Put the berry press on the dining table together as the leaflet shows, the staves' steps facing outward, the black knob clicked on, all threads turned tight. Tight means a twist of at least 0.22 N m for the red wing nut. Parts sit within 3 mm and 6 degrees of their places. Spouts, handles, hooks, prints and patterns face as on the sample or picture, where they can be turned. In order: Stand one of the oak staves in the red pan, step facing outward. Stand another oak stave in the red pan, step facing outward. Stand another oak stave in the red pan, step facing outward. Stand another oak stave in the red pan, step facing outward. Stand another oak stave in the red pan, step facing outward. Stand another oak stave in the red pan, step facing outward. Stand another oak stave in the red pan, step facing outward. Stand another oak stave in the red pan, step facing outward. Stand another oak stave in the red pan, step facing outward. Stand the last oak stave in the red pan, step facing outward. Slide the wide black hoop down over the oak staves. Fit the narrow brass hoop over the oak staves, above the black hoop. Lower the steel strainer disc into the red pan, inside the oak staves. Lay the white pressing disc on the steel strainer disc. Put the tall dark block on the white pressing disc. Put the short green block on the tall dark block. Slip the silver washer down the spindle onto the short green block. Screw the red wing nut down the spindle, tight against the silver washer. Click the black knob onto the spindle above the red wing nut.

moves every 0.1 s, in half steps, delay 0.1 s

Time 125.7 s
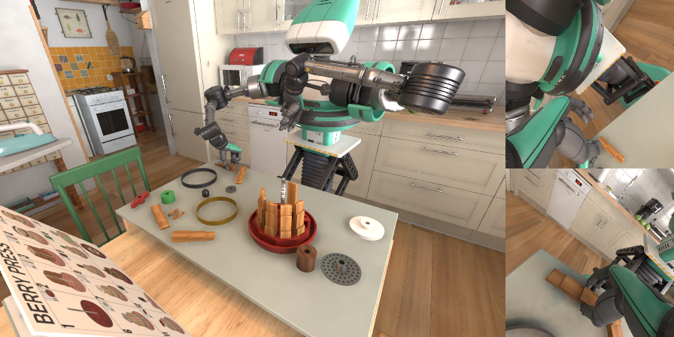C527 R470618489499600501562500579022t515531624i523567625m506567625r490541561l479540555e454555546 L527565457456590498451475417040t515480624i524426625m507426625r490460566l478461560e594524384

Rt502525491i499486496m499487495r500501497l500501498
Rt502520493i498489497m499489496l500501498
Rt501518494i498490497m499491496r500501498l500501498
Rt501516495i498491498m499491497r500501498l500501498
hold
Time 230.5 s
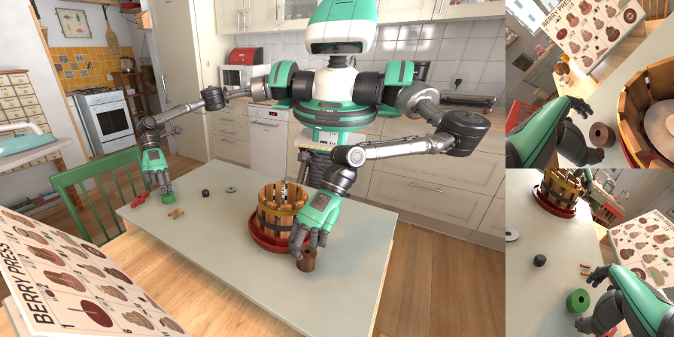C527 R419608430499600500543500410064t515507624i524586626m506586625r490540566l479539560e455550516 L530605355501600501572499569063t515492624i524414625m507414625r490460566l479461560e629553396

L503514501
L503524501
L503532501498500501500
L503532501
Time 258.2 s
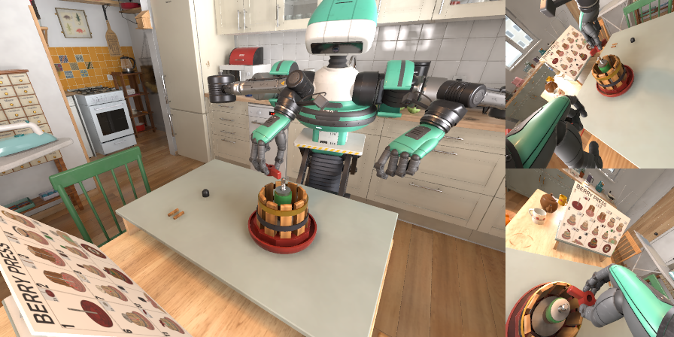C527 R510571391502600497411501454020t516528624i524563626m506564625r489543556l478542551e473531466 L586576379500600500594500534031t516484607i516421608m506456574r490460566l478461560e684541421

R525496492501496502500t500504499i500499499r500499504l501499503e521484483
R508500498500498500500i500499500l501499503
R502500499t500507499i500497500m500497499
Rt501511497i499495499m500495498l501500500 L500498500
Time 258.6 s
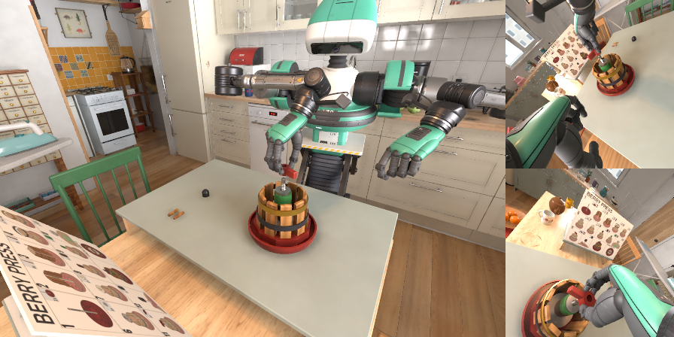C527 R517570389500600500413500451021t515527625i524563625m506564625r490542560l478541554e479526461 L586576379500600500594500535031t516484607i516421608m506456574r490460566l478461560e684541421

Rm500494498r500501498l500500498
Rt501508498i499496499m500495499
Rt500506499i500497499m500496499r500501497l500501498
Rt500505499m500497499r500500499
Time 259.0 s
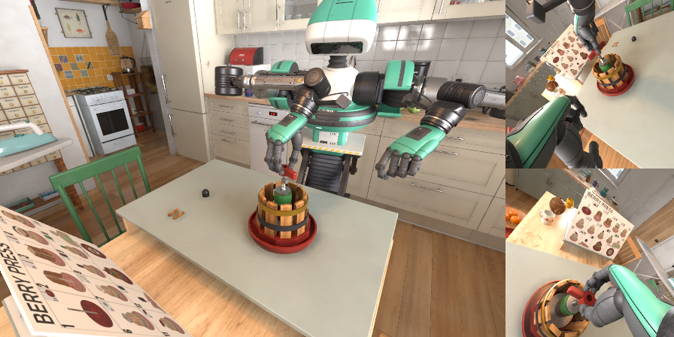C527 R517570389500600500413500451020t516529624i524563626m506564626r490542559l478541553e479526461 L586576379500600500594500535031t516484607i516421608m506456574r490460566l478461560e684541421

R501502502t500504499i500498499r500499501l501500501
R501506502497500499500r500499502
R501508502t500503499i500499500m500498499r500499503l501499503
R500508500496500497500t500505499m500497499
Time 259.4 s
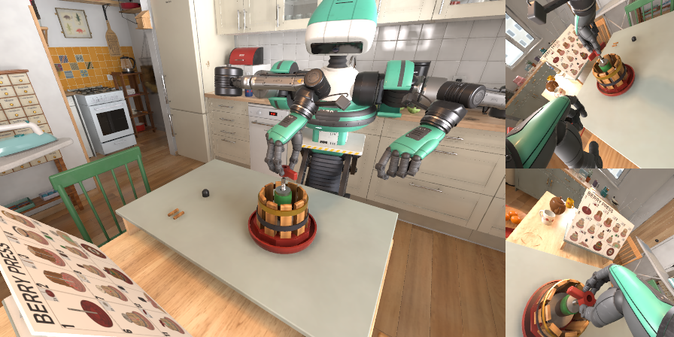C527 R518571389500600499413500450021t515528624i524563625m506564626r490542559l479541553e479527461 L586576379500600500594500535031t516484607i516421608m506456574r490460566l478461560e684541421

R499508498497500499500t501507498i499497499r500500501
R496508497t501508498m500496498r500500499l500500499
R499508498t501507498
R500508500t500508498i499496499m500495498r500501498
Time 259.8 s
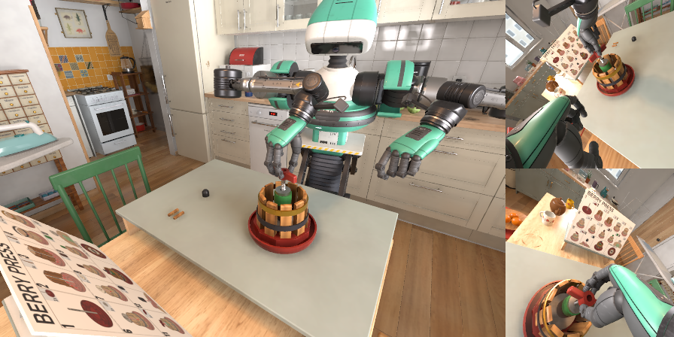C527 R517573388501600497413500451021t516528624i524563625m506564626r490541561l479540555e478528462 L586576379500600500594500535031t516484607i516421608m506456574r490460566l478461560e684541421

R501506502t501512498i499495499m500493498r500501498l500501498
Rt501514496i499493498m500492497r500501497
Rl500501498
Rt501511497i499495499m500494498r500501498
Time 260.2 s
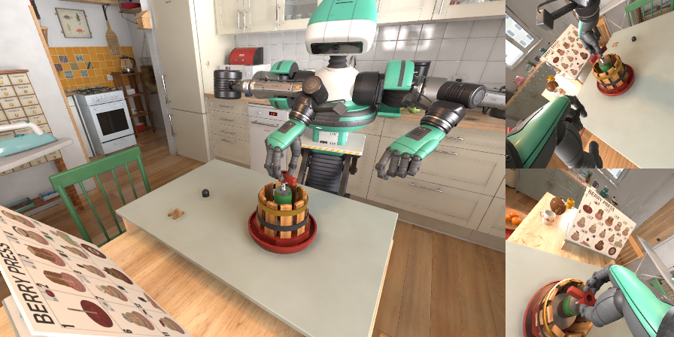C527 R517575388501600497413500451020t516529624i524563625m506564626r490542558l478541553e478529462 L586576379500600500594500535031t516484607i516421608m506456574r490460566l478461560e684541421

Rt500508498i500497499m500495498
Rt500507498m500496498
Rt500505499i500498499m500497498r500500501
R500504500501500502500t500504499m499497499r500499502l501499501
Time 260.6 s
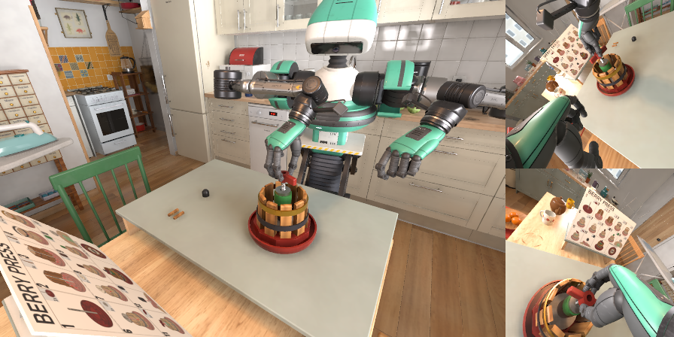C527 R517575388501600497413500451020t516528624i524563625m507564626r490543557l478541552e478529462 L586576379500600500594500535031t516484607i516421608m506456574r490460566l478461560e684541421

R500510500t500507498i499497499m499495498l501499502
R503512501501500502500t501511497i499496499m499494498l501500501
R503510501501500502500t501512497i499495499m500493498r500500499l500501499
Rt501514496i499494498m500492497r500501498
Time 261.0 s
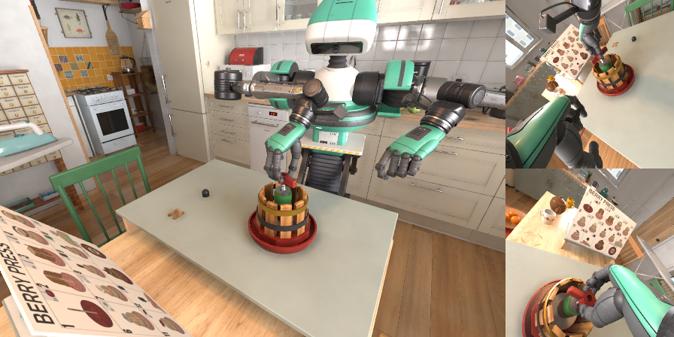C527 R517577388500600498413499451020t515528624i524563625m506564625r490542559l479541553e478529461 L586576379500600500594500535031t516484607i516421608m506456574r490460566l478461560e684541421

R498502501
Rt501512497l500500499
Ri499495499m500493497r499500499
R501500502t500509498i499496499m500495498r500500499
R504500503503500501500t500503499i500499499m500498499r500501500
R505502502t500499500i500501500m500501500r500500501l500500501
